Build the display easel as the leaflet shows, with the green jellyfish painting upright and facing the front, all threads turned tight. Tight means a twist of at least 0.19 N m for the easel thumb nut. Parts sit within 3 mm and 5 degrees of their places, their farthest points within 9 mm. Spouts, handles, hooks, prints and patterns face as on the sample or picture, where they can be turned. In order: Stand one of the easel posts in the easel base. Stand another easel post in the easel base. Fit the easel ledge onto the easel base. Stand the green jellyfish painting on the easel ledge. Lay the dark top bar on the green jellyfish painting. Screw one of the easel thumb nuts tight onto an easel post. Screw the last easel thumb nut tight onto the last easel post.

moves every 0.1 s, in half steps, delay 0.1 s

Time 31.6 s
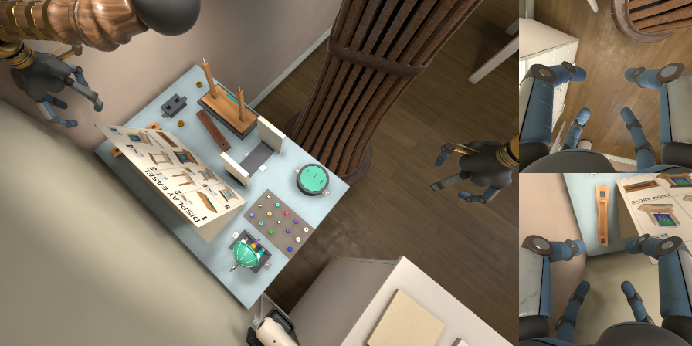C572 R360663358504600494487495401092t500444679i556500679m500556679r444500679e459574353 L642682306500600500458500591090t500555679i555500679m500445679r446500679e737583340

R502536501e499538502 L502538501e498542496
R502538501e499540502 L502540501e498542496
R502536501e500540500 L502538501e498542496
R503538502e500540500 L503540502e498542496
R503538502e500540500 L503540502e498542496
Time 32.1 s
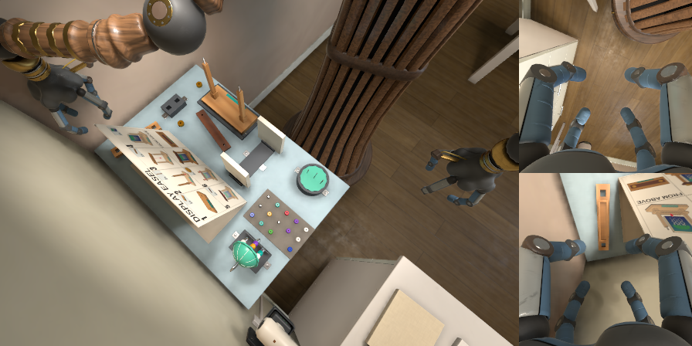C572 R360674358504600494487495401092t500444679i556500679m500556679r444500679e459585353 L641693305500600500458500591090t500555679i555500679m500445679r446500679e736594340

R503540502e499542502 L502542501e497544498
R502538501e499540502 L502540501e497544498
R502538501e499540502 L502540501e498542496
R502536501e499540502 L502538501e498542496
R502538501e499540502 L502540501e498542496
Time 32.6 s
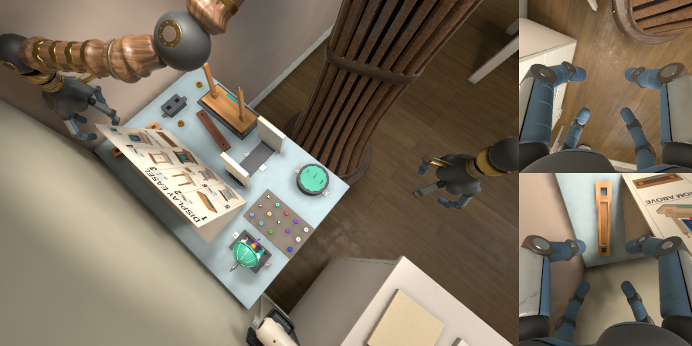C572 R360685358504600494487495401092t500444679i556500679m500556679r444500679e459596353 L641705305500600500458500591090t500555679i555500679m500445679r446500679e736605340

R502540501e499540502 L502542501e497544498
R503538502e498538499 L503538502e498542496
R503538502e500540500 L502540504e498542496
R502538501e499540502 L502540501e498542496
R502540501e499540502 L502540501e497544498
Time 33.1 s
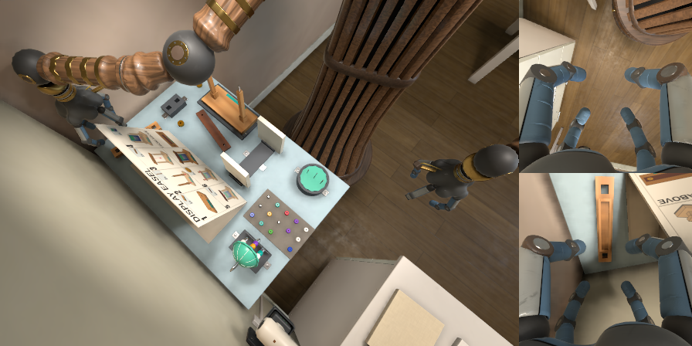C572 R360697358504600494487495401092t500444679i556500679m500556679r444500679e459607353 L642716306500600500458500591090t500555679i555500679m500445679r446500679e737617340

R502538501e499540502 L502538501e497544498
R503538502e500540500 L502540501e498542496
R503538502e500540500 L502540501e498542496
R503536500e499540502 L502540501e498542496
R502532501e500538500 L502534501e498540496
